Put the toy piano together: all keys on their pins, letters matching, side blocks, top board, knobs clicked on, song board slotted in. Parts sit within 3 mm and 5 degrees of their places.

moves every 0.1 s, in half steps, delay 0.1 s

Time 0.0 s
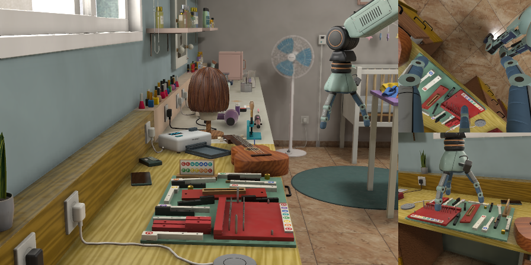C511 R606568649501600500520500402142t500418647i571541647m429541647e658470589

hold
B502498498
B507494495
B515488489
B523482484
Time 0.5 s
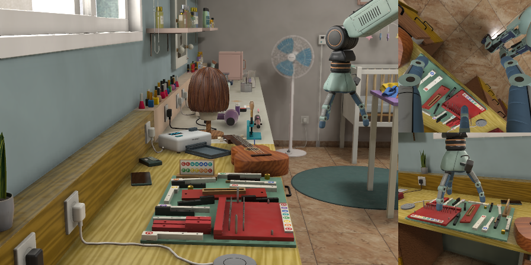C511 R605568651500600500519500402142t500418647i571541647m429541647e657470590

B529477479
B534472475
B538468471
B540466469
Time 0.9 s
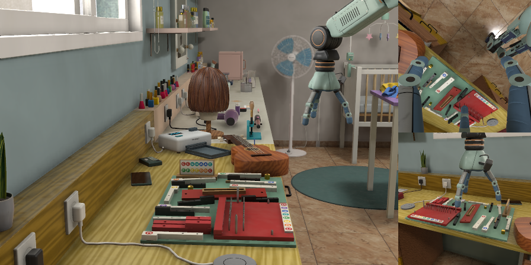C511 R595568664500600500512500401142t500418647i571541647m429541647e644470598

B542465468
B544463467
B544463467
B542465468
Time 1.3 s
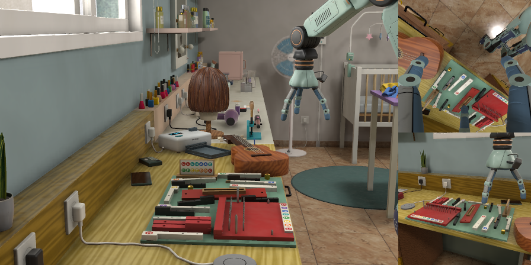C511 R584568684500600500502500400142t500418647i571541647m429541647e626470614

B538468471
B534472474
B529476478
B523481482
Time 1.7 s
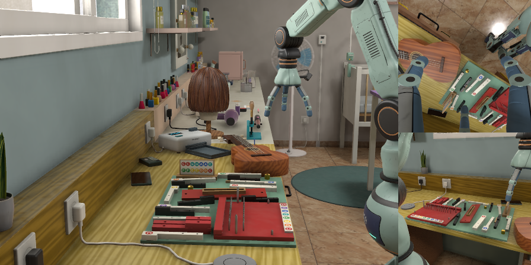C511 R575568703501600499494499400142t500418647i571541647m429541647e611470630

B517486487
B510492493
hold
hold
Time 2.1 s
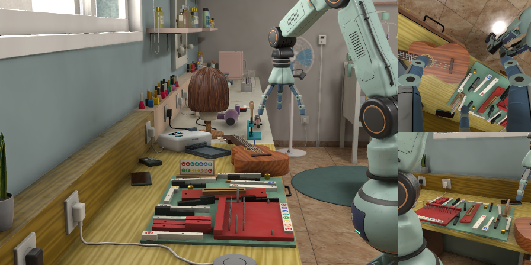C511 R572568711501600499491499400142t500418647i571541647m429541647e604470638

hold
hold
hold
hold
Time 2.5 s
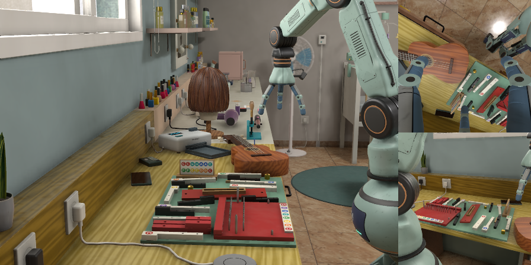C511 R572568710501600500491500400142t500418647i571541647m429541647e604470637

hold
hold
R489500497500510500500t500512500i490494500m510494500
R476500492500524500500
R453500484500546500500t500510499i491495499m509495499
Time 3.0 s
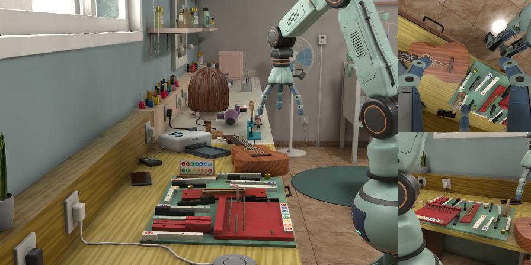C511 R571568710501600500485500401133t500425647i565537647m435537647e604470637

R433500476500564500500t500507499i491495499m509495499
R423500473500574500500t500506500i490495500m510495500
R421500474498576501500t500505500i490494500m510494500
R418500473499580503500t500506500i489494500m511494500
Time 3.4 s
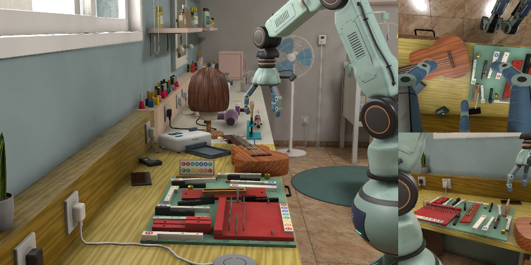C511 R556568704501600500440501420109t500435647i553531647m447531647e600471637

R421500474501578502500t500507500i490494500m510494500
R420500472500578500500t500508500i490494500m510494500
R421500474498578501500t500509500i490494500m510494500
R421502474499578503500t500509500i490494500m510494500
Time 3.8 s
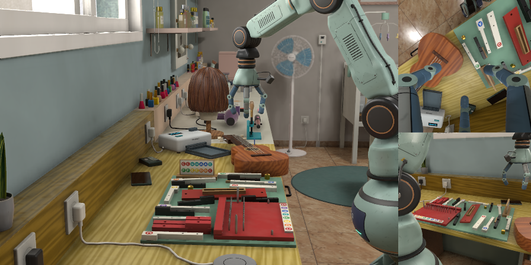C511 R539568698501600500406501466084t500444647i541524647m459524647e594474638

R421500474499580503500t500509500i490494500m510494500
R423500473498578501500t500511500i490494500m510494500
R421500474500578500500t500512500i496497500m505497500
R421502474501578502500t500512500i495497500m505497500
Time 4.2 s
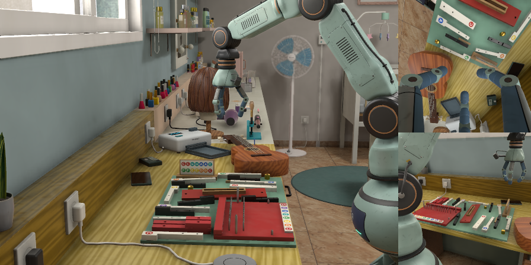C511 R521568692501600500403501525057t500457647i529517647m471517647e586479640

R421510474501578502500t500512500
R421534474499580503500t500504499i493496498m507496498
R421560474499578503500t500514495i479488491m521488491
R421578474498578501500t500504499i495498499m505497499
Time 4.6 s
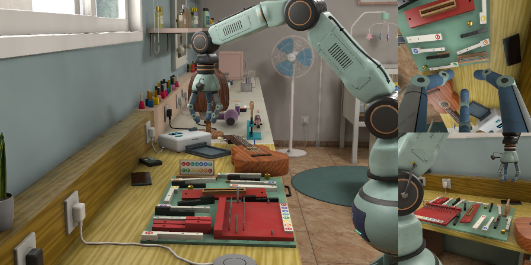C511 R504573686501600500434500575040t500469646i523513646m477513646e576486641

R421588474500578500500t500512497i489494496m510494496
R426590475501572502500t500496503i511506505m489507505
R434586478501564502500i510506504m490506504
R457562486499544503500
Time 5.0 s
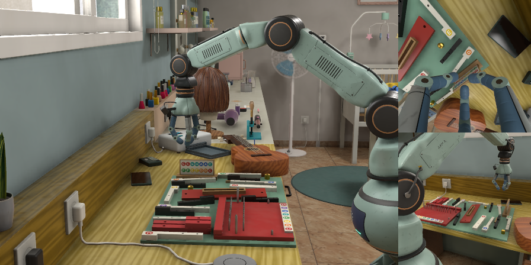C511 R487592680501600500484500599027t500476645i518510645m482510645e562501643

R478536493499522503500
R493514499501508502500i502501500m498501500
R500506500501502502500
hold
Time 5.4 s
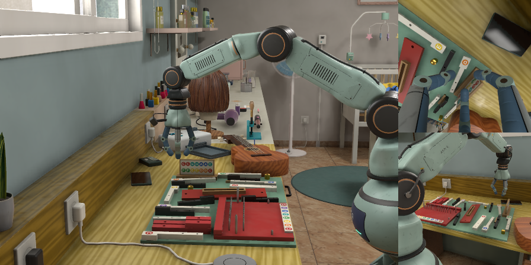C511 R482599679501600500500500600041t500472647i525514647m476514647e557508644

hold
hold
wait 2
R498506505
R497516508
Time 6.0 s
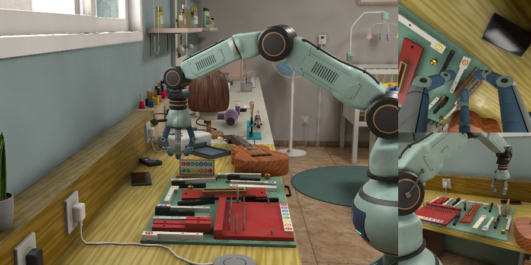C511 R482599679500600500500500600041t500472647i525514647m475514647e557508644

R498540505
R499564503
R501580502
R500582500
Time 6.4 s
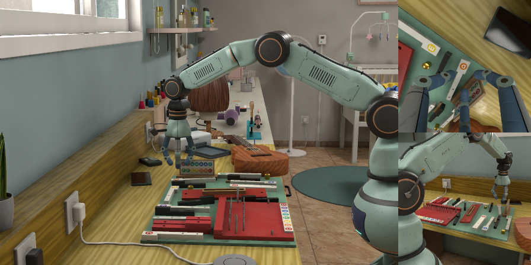C511 R482610680500600500500500600041t500472647i525514647m475514647e555512645

R500558500
R500530500
R500512500
R500506500
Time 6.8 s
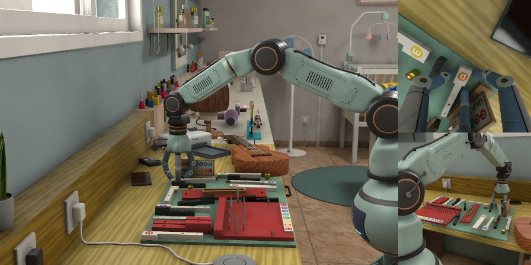C511 R482620680500600500500500600041t500472647i525514647m475514647e552518647

R500504500
hold
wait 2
Rt500506500i495497500m505497500
hold
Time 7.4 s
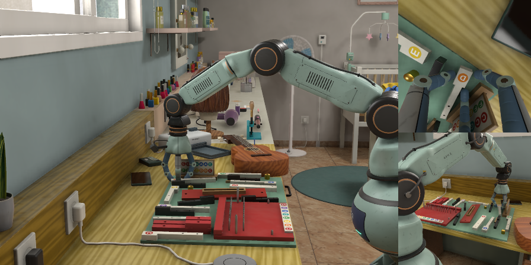C511 R482621680500600500500500600041t500472647i525514647m475514647e552519647

Rt500504500
Rt500502500i497498500
Rt500503499i496497499m502499500
Rt500505498i495496498m502498499
Ri494495498m502498499
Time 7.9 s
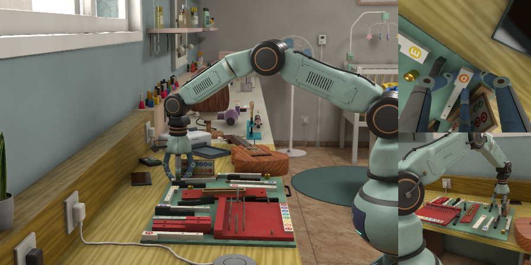C511 R482621680500600500500500600031t500476647i520512647m480512647e552519647

Rt500506497i495494497m502497499
Rt500506497
hold
hold
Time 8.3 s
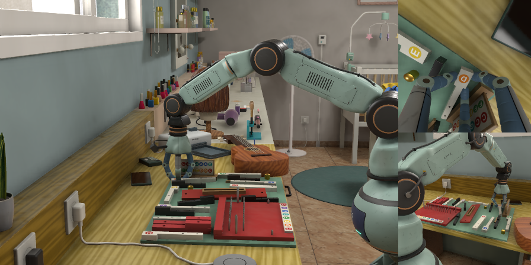C511 R482621680500600500500500600029t500477646i519512646m480512647e552519647

R500484500
R500464500
R500436500
R503416496500498500500
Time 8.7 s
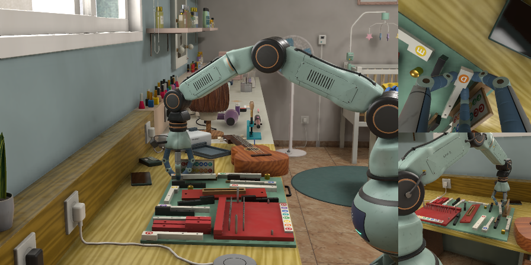C511 R482616680500600500500500600029t500477646i518512646m480512647e553517646

R510418484500488500500
R520436465499474498500
R533462438499454498500
R546486415500436500500
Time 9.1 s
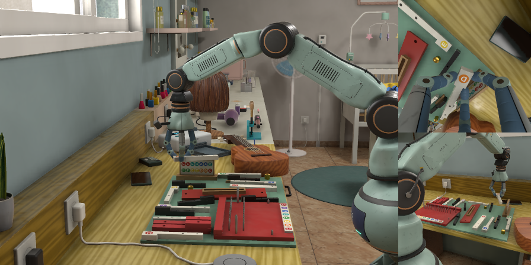C511 R485600675500600500486500599029t500477646i518512646m480512647e558506643

R554496404500428500500
R556500403501428497500
R553502403501428497500
R551500403500426500500
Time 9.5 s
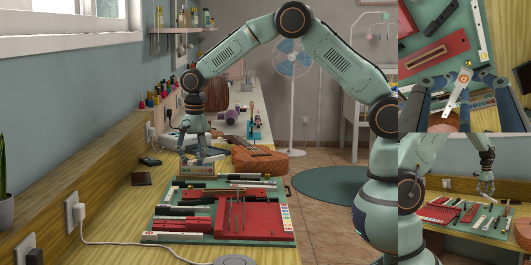C511 R497599654500600501437499578029t500477646i518512646m480512647e566492632

R555498402497426499500
R554500404499428498500
R554500404499428498500
R554500404499428498500
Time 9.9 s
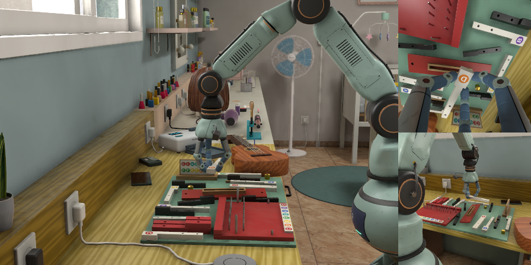C511 R509599633500600501405499532029t500477646i518512646m480512647e575482623

R553500403499426498500
R553500403499426498500
R555500402499426498500
R555500402498426501500
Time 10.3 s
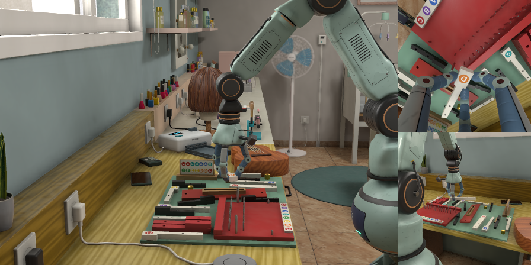C511 R521599611500600501403500476029t500477646i518512646m480512647e583476615

R555500402498426501500
R554500404499428498500
R552500405499428498500
R551502403499428498500
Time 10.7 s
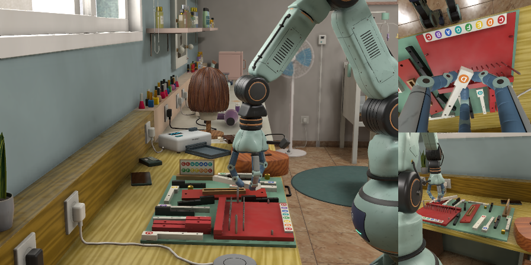C511 R534599590500600501431500428029t500477646i518512646m480512647e589473609

R551520408499432498500
R546538420499440498500
R529538447497460499500
R513530473497480499500
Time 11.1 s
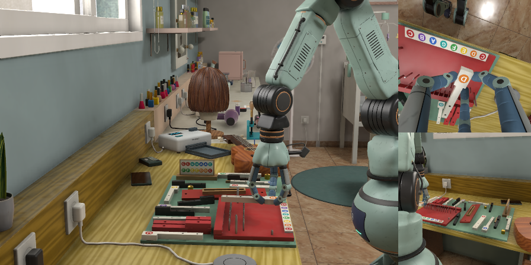C511 R544605572500600501473501404029t500477646i518512646m480512647e590473603

R504516491
R502504499500498500500
hold
hold
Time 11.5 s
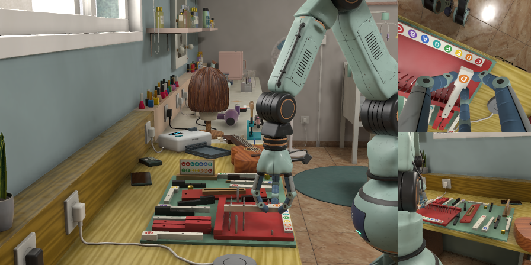C511 R545607569500600500478500402029t500477646i518512646m480512647e587475600

hold
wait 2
R499510498498500501500
R499518498499500503500
R500516500
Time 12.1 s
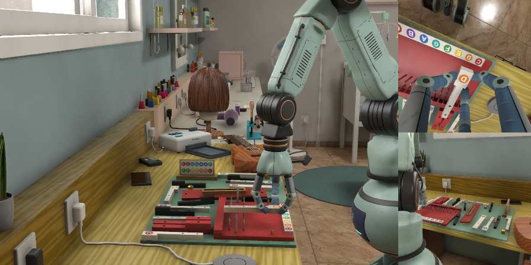C511 R545609569500600500478500402029t500477646i518512646m480512647e587475600

R502512499
R500508500
R500508500
R500508500
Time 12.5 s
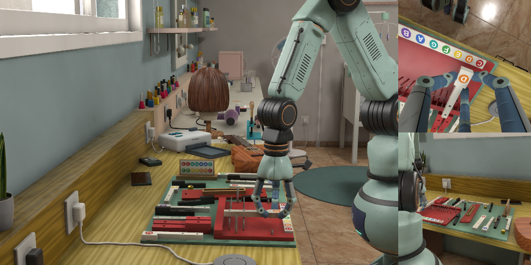C511 R545611569499600500478500402029t500477646i518512646m480512647e585477599

R500508500
R500510500
R500512500
R500512500
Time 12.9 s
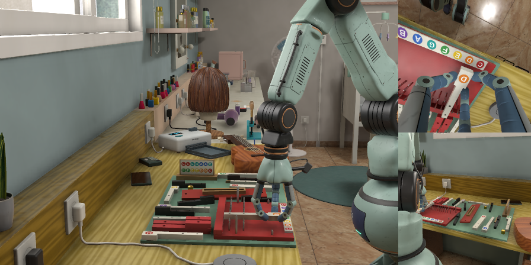C511 R545614569499600500478500402029t500477646i518512646m480512647e584477598

R500512500
R500512500
R500512500
R500508500
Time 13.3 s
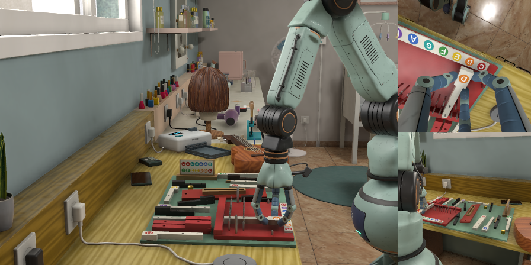C511 R545616569499600500478500402029t500477646i518512646m480512647e582479597

hold
hold
Rt500501500i501500500m499500500
Rt500501500m499500500
Rt500499500i501500500
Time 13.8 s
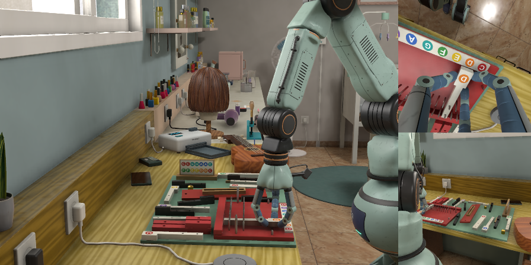C511 R545617569499600500478500402031t500476647i519512646m480512647e581479597

Rt500497500i502501500m497501500
Rt500495500i504502500m496502500
hold
Rt500499500i504501500m497502500
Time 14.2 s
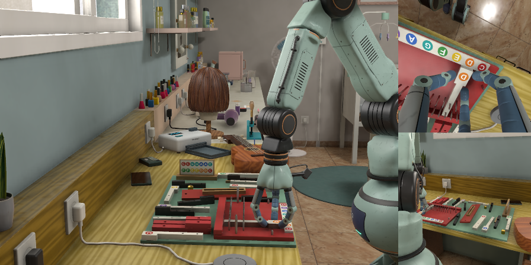C511 R545617569499600500478500402038t500472647i522514646m477513647e581479597

hold
Rt500500499
Rt500499500
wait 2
R497484504t500505500i496498500m504497500
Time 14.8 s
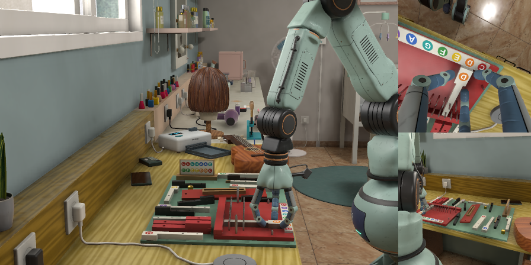C511 R545617569499600500478500402042t500471647i525514646m475515647e581479597

R493466508500504500500t500509497i489494496m512493495
R475456529500516500500t500504500i497498500m503498500
R453456552500528500500t500510497i488493495m512493495
R436474572500538500500t500498501i502501501m497502501
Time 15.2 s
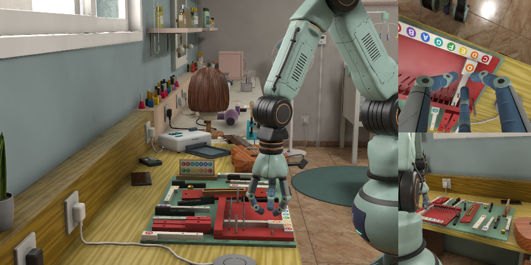C511 R541609574499600500470499405028t500477646i518511645m482511645e585477600

R424492584500546500500i504502502m496502502
R417500593500550500500t500495502
R417500593500550500500
R419500592500550500500
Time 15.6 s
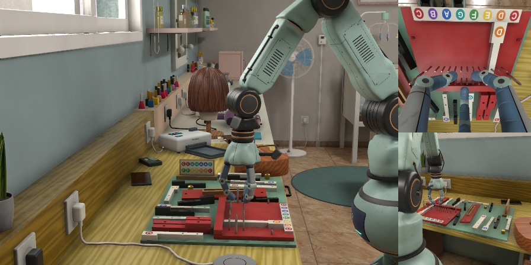C511 R524607592499600499439499421032t500476646i520512646m480512646e581478607

R419500592500550500500
R419502592502550499500
R420502589503548501500
R419500592501550502500
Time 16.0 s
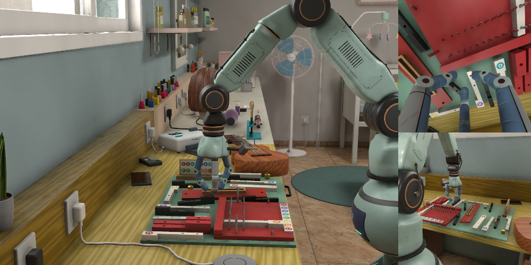C511 R506607612500600499414500449032t500476647i521512647m479512647e572484614

R419500592501550502500
R420500589500548500500
R420502589500548500500
R426514583503546501500
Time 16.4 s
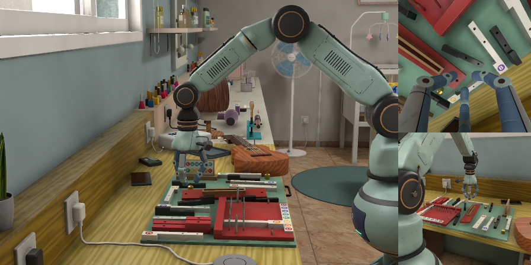C511 R488607632501600499401500484032t500476647i521512647m479512647e561495622

R434528573503540501500
R455532548501526502500
R477530525501514502500
R493518508
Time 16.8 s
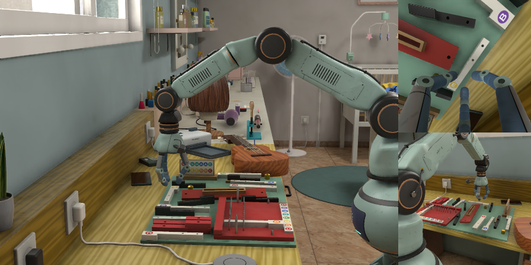C511 R476613645501600499401501510032t500476647i521512647m479512647e552509629

R498506501
hold
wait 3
R502500499
hold
